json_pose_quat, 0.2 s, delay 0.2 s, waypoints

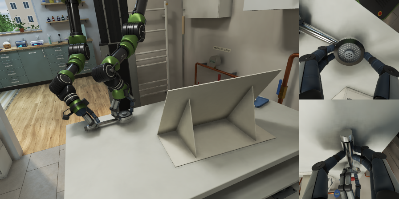R 542 -188 23, -6 47 -88, -99 -14 -1, 16, tips 0 -17 145, 12 17 146, -12 14 145. L 521 -48 40, 1 0 -100, -52 85 -1, 69, tips 0 44 144, 12 -42 146, -12 -41 146. Base. Camera 1327 -82 480, -89 18 -43, 23 97 -8
{"right": {"position": [0.542, -0.188, 0.023], "rotation": [0.161, -0.734, 0.634, 0.182], "gripper": 0.016, "thumb": [0.000, -0.017, 0.145], "index": [0.012, 0.017, 0.146], "middle": [-0.012, 0.014, 0.145]}, "left": {"position": [0.521, -0.048, 0.040], "rotation": [0.007, -0.273, 0.962, -0.002], "gripper": 0.069, "thumb": [0.000, 0.044, 0.144], "index": [0.012, -0.042, 0.146], "middle": [-0.012, -0.041, 0.146]}, "base": [0.000, 0.000, 0.000]}

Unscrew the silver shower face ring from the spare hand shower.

{"right": {"position": [0.541, -0.187, 0.023], "rotation": [0.160, -0.734, 0.634, 0.182], "gripper": 0.001, "thumb": [0.000, 0.002, 0.137], "index": [0.012, -0.001, 0.138], "middle": [-0.012, 0.001, 0.140]}, "left": {"rotation": [0.002, -0.704, 0.710, 0.002], "gripper": 0.054, "thumb": [0.000, 0.033, 0.143], "index": [0.012, -0.034, 0.146], "middle": [-0.012, -0.035, 0.146]}, "base": [0.000, 0.000, 0.001]}
